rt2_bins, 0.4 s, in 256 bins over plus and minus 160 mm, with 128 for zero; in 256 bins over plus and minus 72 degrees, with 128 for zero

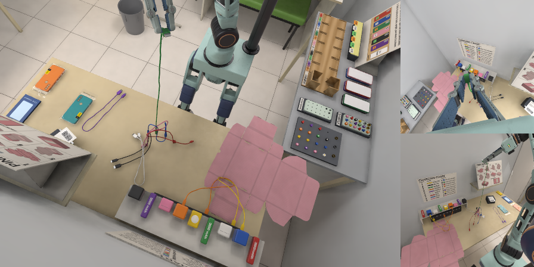R 468 -72 751, 55 47 -69, 65 -76 0, 15. Base. Camera 819 102 1105, -38 -4 -92, -34 93 10

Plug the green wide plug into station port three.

0 124 127 142 129 126 127 254 128 128 128
